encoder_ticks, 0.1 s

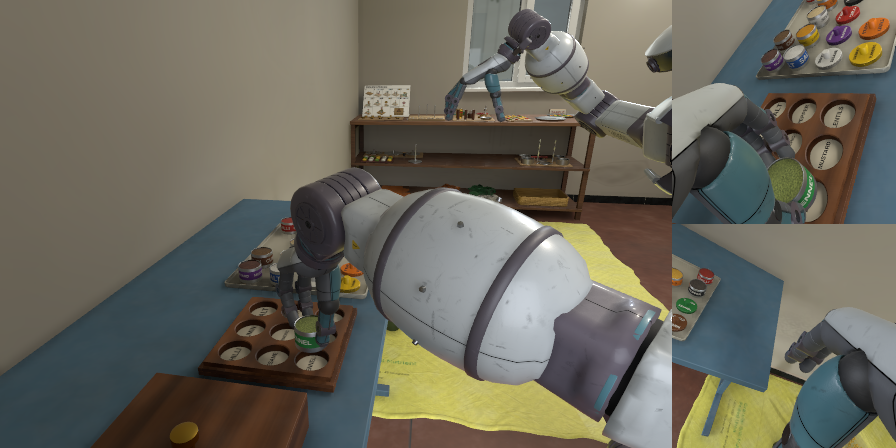R joints 117 76 -43 126 -97 97 -135, 591 -364 1117, 0 0 -100, 100 0 0, 119, tips 21 -14 152, 30 130 154, 6 130 155. L joints 91 79 -48 104 93 -62 -11, 711 458 888, 0 -1 -100, -84 54 0, 44, tips 21 -27 153, 34 -91 154, 9 -91 154. Torso joints 285. Base. Camera 439 960 1265, 39 -85 -35, -91 -40 -2
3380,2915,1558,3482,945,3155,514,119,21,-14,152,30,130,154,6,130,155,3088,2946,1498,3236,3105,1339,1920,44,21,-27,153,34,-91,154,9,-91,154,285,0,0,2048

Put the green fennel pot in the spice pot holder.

3380,2915,1558,3482,945,3155,513,119,21,-14,152,30,130,154,6,130,155,3085,2945,1497,3235,3103,1341,1920,29,22,-42,150,33,-83,153,9,-83,152,285,0,0,2048
